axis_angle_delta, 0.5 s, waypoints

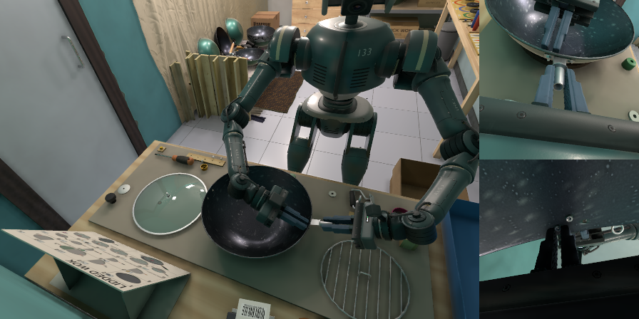R 598 3 101, 9 95 -31, -99 10 0, 7. L 581 68 105, 1 -91 -42, -100 -1 -1, 14. Base. Camera 1004 55 748, -63 -35 -69, -40 91 -10

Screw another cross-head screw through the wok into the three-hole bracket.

right position: 0.4 0.1 -0.1; rotation: 0.09 0.88 -0.47 54.7; gripper: 0.5
left position: -0.1 -0.2 -0.1; rotation: -0.62 0.51 -0.59 0.7; gripper: 0.0
base: 0.0 0.0 0.0
